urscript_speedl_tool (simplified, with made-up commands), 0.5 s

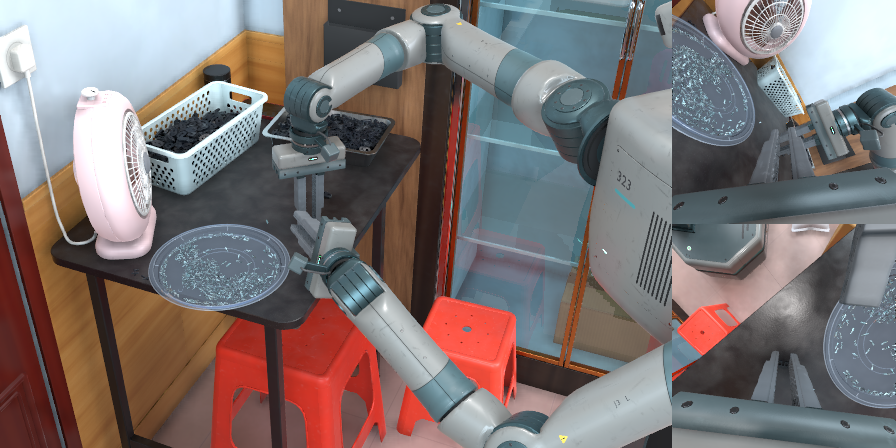R -53 962 1390, -2 100 -1, -94 -2 -34, 18. L -64 889 1277, -38 14 91, 23 -94 24, 15. Camera 993, 0 57 82, 100 0 0

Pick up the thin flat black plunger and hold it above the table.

right: speedl(in_tool([0.016, 0.018, -0.052, -0.08, 0.13, 1.53]), a=5)
right: rq_move(255)
left: speedl(in_tool([0.000, 0.000, 0.000, 0.00, 0.00, 0.00]), a=5)
left: rq_move(225)
